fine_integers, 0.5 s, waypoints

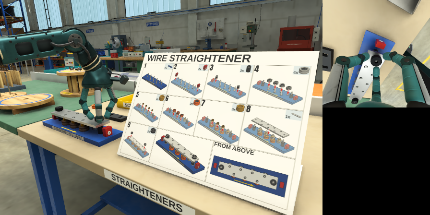R 554 -14 76, -8 -2 -100, -98 -15 8, 38, tips 0 -28 152, 24 14 152, -24 14 152. Base. Camera 314 -684 295, 57 77 -28, 80 -60 -5
55354,-1441,7587,23331,-20029,-821,3838,0,-2753,15204,2365,1366,15236,-2392,1381,15208,0,0,0

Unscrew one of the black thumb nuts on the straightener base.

55202,-1451,7459,23043,-20329,-899,3142,0,-2353,15204,1965,1166,15237,-1992,1181,15208,-1,0,1
